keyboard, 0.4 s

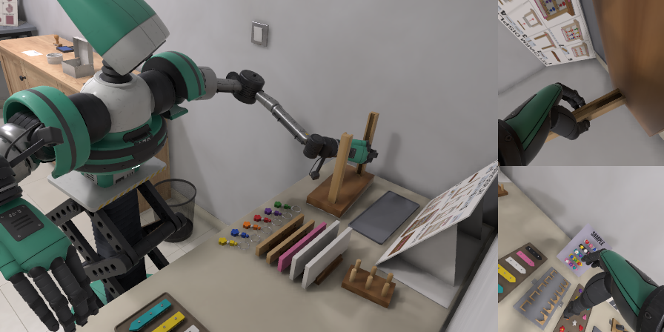R -229 422 347, 0 100 0, 85 0 -53, 96, tips 15 -12 123, 21 106 124, 4 106 125, -13 107 122, -28 104 102. L 440 608 1136, 61 20 77, -79 1 62, 20, tips 15 -28 124, 24 -63 125, 6 -63 125, -10 -43 56, -22 -42 51. Base. Camera 738, 3 52 85, 100 -6 0

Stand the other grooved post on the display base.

L> f1 z6 thumb -3 25 7 index 2 -16 4 middle 0 -13 4
